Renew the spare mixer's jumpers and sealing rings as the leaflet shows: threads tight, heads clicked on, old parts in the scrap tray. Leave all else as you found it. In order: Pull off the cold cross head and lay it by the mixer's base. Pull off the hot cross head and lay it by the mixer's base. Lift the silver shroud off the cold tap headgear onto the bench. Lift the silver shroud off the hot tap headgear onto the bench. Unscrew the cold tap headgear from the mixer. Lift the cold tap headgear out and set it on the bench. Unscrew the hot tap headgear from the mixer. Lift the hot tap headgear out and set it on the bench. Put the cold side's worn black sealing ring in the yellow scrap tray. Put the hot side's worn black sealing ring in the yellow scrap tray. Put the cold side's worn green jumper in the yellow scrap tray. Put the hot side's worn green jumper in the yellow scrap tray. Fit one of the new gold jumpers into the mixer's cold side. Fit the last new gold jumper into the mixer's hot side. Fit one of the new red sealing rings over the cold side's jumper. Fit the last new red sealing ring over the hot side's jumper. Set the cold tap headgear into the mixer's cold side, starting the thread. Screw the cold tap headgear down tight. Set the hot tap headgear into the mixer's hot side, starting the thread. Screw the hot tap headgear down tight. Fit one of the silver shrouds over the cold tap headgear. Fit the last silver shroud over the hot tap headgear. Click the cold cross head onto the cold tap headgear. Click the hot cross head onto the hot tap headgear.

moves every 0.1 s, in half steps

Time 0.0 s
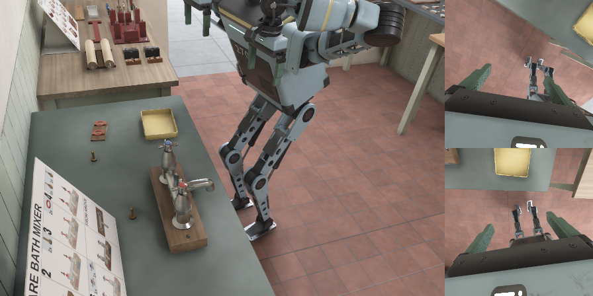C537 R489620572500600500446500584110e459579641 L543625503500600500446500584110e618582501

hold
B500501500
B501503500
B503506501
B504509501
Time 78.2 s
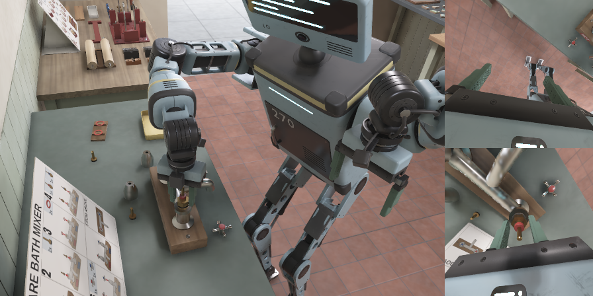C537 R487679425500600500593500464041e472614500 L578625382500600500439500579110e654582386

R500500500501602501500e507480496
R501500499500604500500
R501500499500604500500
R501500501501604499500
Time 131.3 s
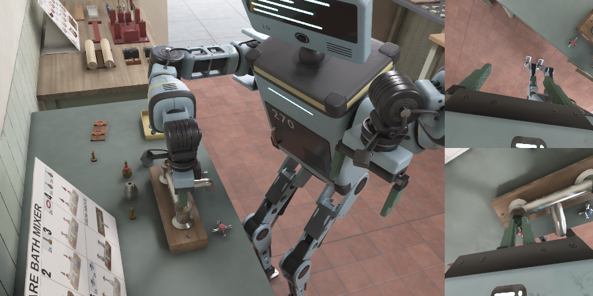C537 R488680425500600500484500599014e471619500 L578625382500600500439500579110e654582386

R500500500500500500496
hold
R500500500500500500497
hold
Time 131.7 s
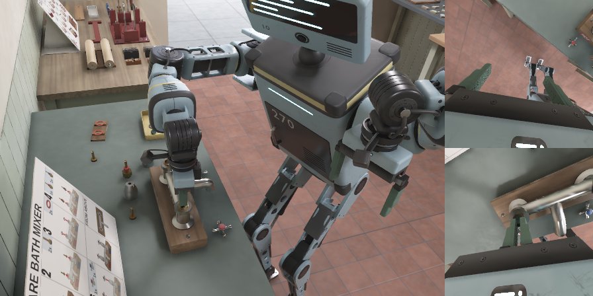C537 R488680425500600500484500599007e471619500 L578625382500600500439500579110e654582386

hold
hold
R500500500500500500497
hold
hold
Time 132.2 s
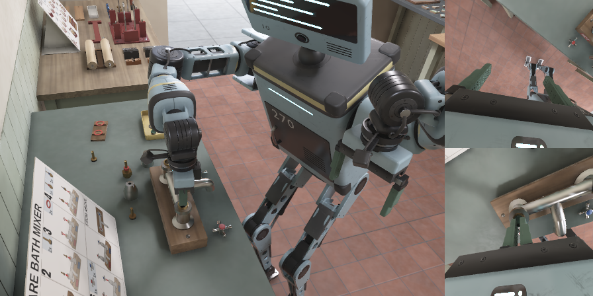C537 R488680425500600500484500599007e471619500 L578625382500600500439500579110e654582386

R500474500
R498450507
R494438532
R488444562
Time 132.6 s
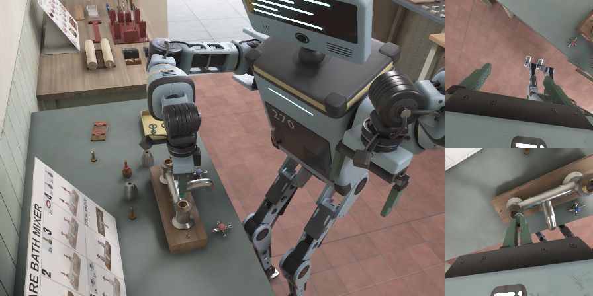C537 R487669429500600500484500599007e470615503 L578625382500600500439500579110e654582386

R481468590
R477500609501500501500
R476516618e462504611
R476516618e470502617
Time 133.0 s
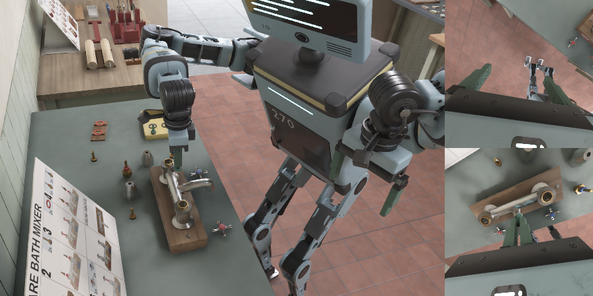C537 R482668453499600500484500599007e462613524 L578625382500600500439500579110e654582386

R476516618e479508618
R476518618e487516618
R475516619e497516623
R476516618e507518625
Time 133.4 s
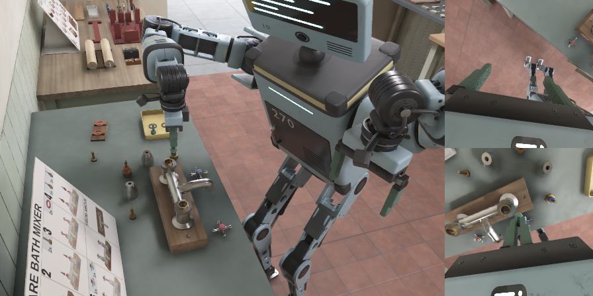C537 R477672479500600500484500599007e459615551 L578625382500600500439500579110e654582386

R478516616e517524621
R476516615e528522625
R475516616
R476514615500500500500
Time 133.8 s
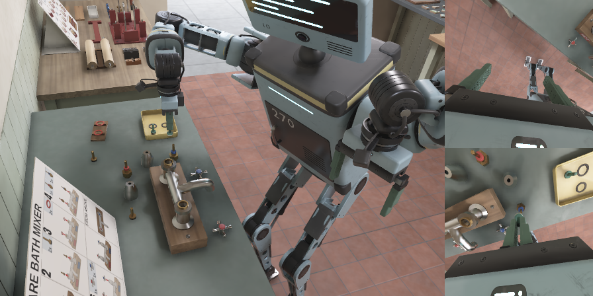C537 R471675504500600500484500599007e465621578 L578625382500600500439500579110e654582386

R478516616
R478516616
R476518615
R478522611
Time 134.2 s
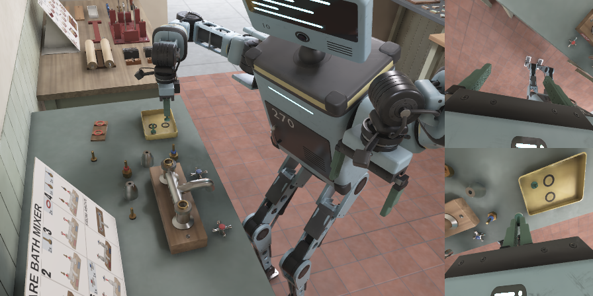C537 R466679530500600499484501599007e481628603 L578625382500600500439500579110e654582386

R481538590
R488552564e554520540
R491558535e531514520
R497550511e510506505
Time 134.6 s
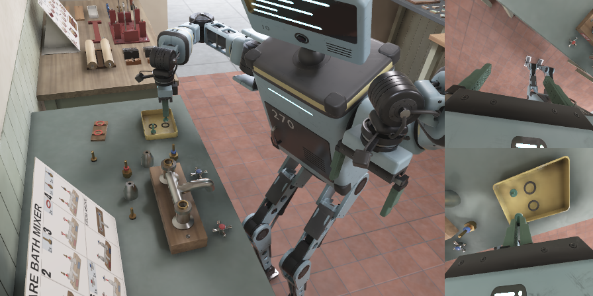C537 R464690542500600500484500599007e493632613 L578625382500600500439500579110e654583386

R499528501e503500500
R500510500e500502500
hold
hold
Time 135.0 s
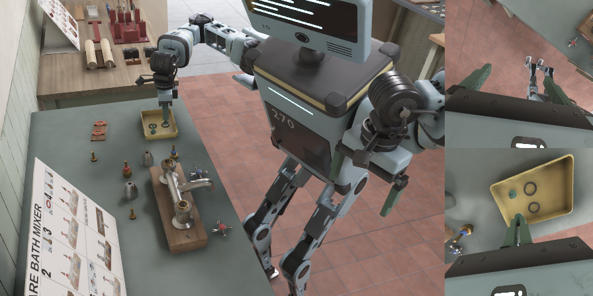C537 R464693542500600500484500599007e494632613 L578625382500600500439500579110e654582386

R506520500
R511540503
R508542503
R503530500
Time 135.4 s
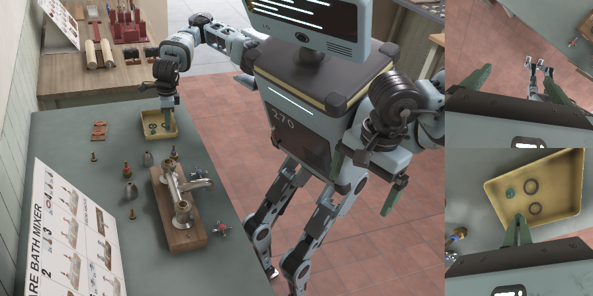C537 R465700543500600500484500599007e494632613 L578625382500600500439500579110e654582386

R500516500
hold
hold
R500502500500500500517
